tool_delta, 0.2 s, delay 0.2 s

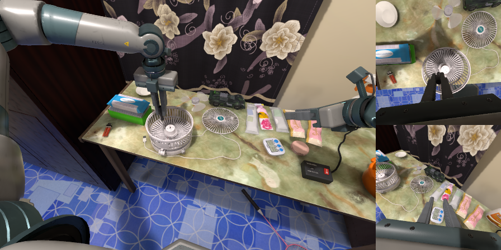R 346 400 402, -21 71 67, 95 0 30, 30. L -101 456 476, 0 100 0, 97 0 -22, 14. Base. Head 17 48. Camera 614, 0 75 67, 100 0 0

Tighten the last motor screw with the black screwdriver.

R500500500 L500500504500500623487 B500500500
